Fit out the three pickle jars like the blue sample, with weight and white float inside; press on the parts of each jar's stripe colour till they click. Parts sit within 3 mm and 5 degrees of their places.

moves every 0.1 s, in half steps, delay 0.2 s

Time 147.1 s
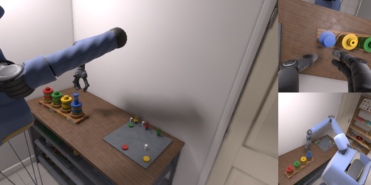C526 R401669591497600501412497547045t500465676i515534678m485533678e473545516

R608522473e545522433
R607522475e543524432
R608522475e539524434
R609524474e538526434
R609524474e531522437
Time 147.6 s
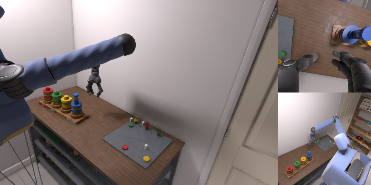C526 R427675586497600501412497547045t500465676i515534678m485533678e485550497

R608522473
R607520475
R608522473499498497500e524524449
R608524473e519520454
R607522475e518522457
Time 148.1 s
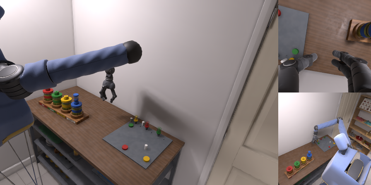C526 R457682579497600501412497547045t500465676i515534678m485533678e493556481

R608522475e521540455
R608520475e522548453
R608524471e517544464
R608522473e511528472
R607522475e507518479
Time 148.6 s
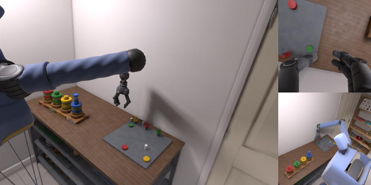C526 R489689572497600501411497546046t500465676i515534678m485533678e497564469

R607520475e508524484
R607520475e510542483
R608522473
R608526473
R602528475
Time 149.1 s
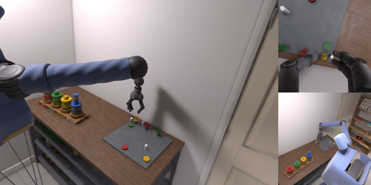C526 R518696566497600501411497546046t500465676i515534678m485533678e500572464

R584536480
R560542486e503546512
R529536494e503546512
R506526496e501532512
R496512500
